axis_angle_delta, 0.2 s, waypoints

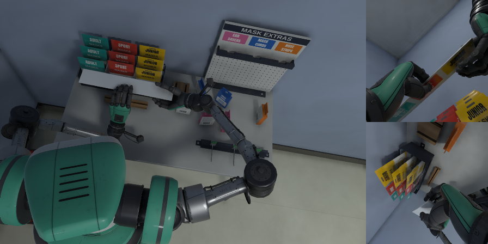R 521 -125 1039, 27 95 17, 10 15 -98, 32, tips 15 23 124, 21 70 125, 4 70 125, -13 71 122, -28 73 109. L 492 -19 1038, 98 -3 19, 19 13 -97, 0, tips 15 -40 124, 21 -55 125, 4 -53 124, -13 -50 122, -28 -52 109. Base. Camera -65 -170 2043, 41 -7 -91, 12 -98 13

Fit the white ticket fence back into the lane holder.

right position: 0.0 -1.0 0.1; gripper: 3.2; thumb: 0.0 0.0 0.0; index: 0.0 0.0 0.0; middle: 0.0 0.0 0.0; ring: 0.0 0.0 0.0; little: 0.0 0.0 0.0
left position: 0.0 0.8 0.0; thumb: 0.1 -1.8 -0.7; index: -0.1 1.0 -0.4; middle: 0.0 0.4 -0.2; ring: 0.1 0.3 -0.1; little: 0.0 0.0 0.0
base: 0.0 0.0 0.0
